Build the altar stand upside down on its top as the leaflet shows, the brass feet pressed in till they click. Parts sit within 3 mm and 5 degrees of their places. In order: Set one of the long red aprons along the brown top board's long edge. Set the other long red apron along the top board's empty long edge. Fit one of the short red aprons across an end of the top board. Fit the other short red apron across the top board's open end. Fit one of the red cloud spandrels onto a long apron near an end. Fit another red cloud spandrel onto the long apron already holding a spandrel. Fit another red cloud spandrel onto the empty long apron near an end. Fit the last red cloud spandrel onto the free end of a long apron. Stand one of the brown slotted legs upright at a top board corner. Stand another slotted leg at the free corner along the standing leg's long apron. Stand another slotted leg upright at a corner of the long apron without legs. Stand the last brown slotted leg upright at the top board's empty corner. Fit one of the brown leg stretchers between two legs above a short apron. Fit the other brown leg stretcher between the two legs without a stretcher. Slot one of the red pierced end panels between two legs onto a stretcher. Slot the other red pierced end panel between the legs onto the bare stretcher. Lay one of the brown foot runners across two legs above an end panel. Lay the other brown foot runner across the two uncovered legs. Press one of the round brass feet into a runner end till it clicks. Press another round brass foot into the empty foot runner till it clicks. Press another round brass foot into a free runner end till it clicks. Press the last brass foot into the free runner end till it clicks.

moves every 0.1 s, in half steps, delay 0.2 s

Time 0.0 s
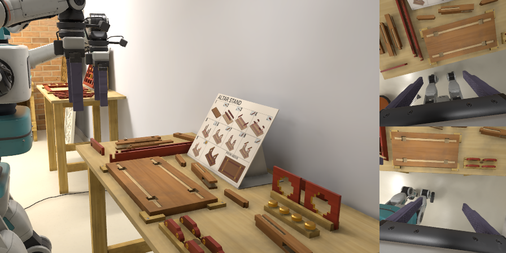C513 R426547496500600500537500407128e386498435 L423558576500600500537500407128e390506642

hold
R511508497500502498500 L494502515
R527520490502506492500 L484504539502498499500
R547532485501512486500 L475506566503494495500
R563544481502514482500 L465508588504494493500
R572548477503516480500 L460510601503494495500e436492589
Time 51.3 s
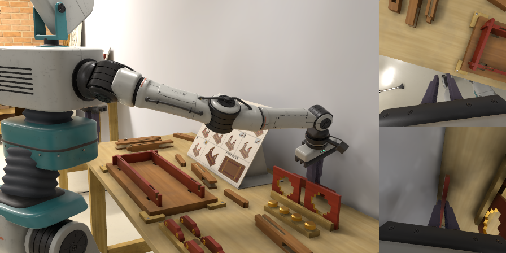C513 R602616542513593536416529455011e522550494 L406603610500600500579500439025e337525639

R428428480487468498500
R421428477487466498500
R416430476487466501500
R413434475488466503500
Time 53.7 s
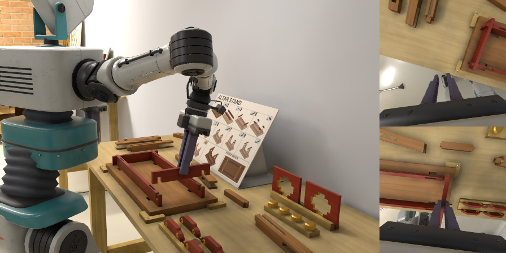C513 R495602513476597489545501411011e503510450 L406603610500600500579500439025e337525639

hold
hold
hold
hold
R503500501
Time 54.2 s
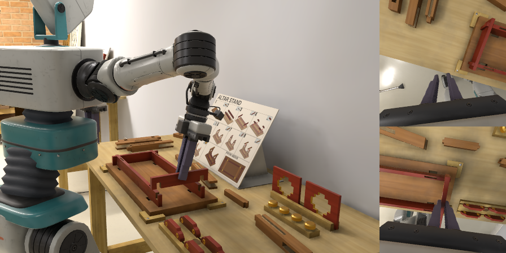C513 R495603513477597488546500411011e504511451 L406603610500600500579500439025e337525639

hold
hold
hold
R498510501
R497522502
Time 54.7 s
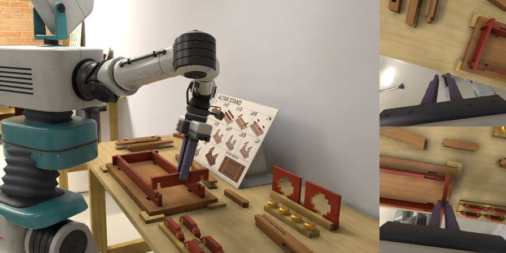C513 R495603513477597488546500411011e504511451 L406603610500600500579500439025e337525639

R497526502
R498522501
R500518500
R500516500
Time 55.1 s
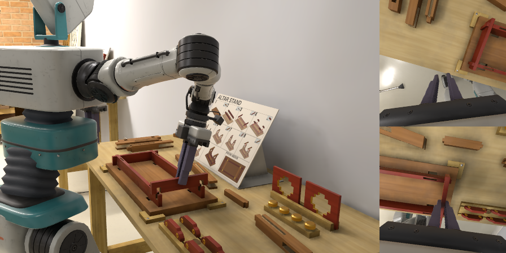C513 R494608513477596488546500411011e506513453 L406603610500600500579500439025e337525639

R499512498
R500510500
R500506500
R500504500
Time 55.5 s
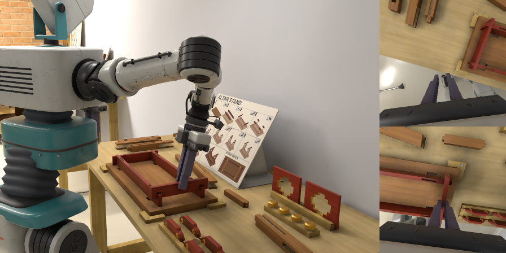C513 R494611513477597488546500411011e507514453 L406603610500600500579500439025e337525639

R503502501
hold
R499500503
R497500502
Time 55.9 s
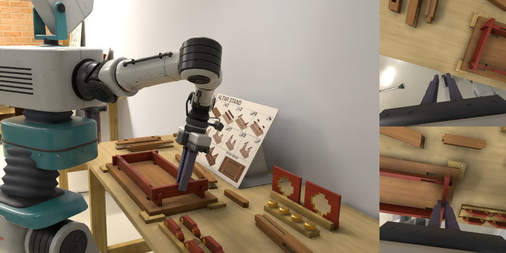C513 R495611513477596488546500411011e507514454 L406603610500600500579500439025e337525639

R496500500
R496500498
R498500497
R502502496
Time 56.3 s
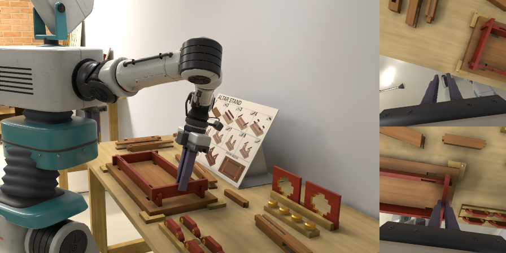C513 R494611513477597488546500411011e507514453 L406603610500600500579500439025e337525639

R502504499
R499504503
R499504503
hold
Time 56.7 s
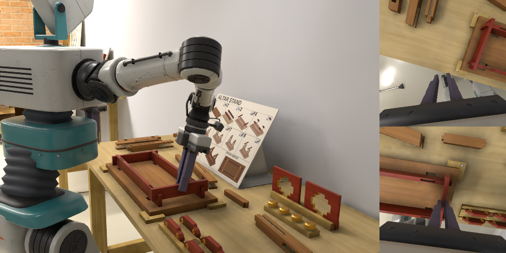C513 R495612513477596488546500411011e507514454 L406603610500600500579500439025e337525639

hold
R500508500
R500514500
R500514500
R500510500
